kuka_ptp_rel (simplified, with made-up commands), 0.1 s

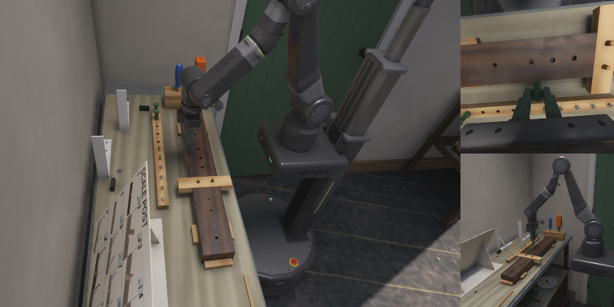R joints -12 35 100 0 45 12, 492 22 129, 0 -1 -100, 0 100 -1, 20. Torso joints 522. Base. Camera 645 829 871, -27 -67 -69, -96 21 17

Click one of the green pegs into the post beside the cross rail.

PTP_REL {A1 -3.09, A2 -0.77, A3 1.32, A4 0.00, A5 -0.54, A6 3.09}
GRIP(0.0)
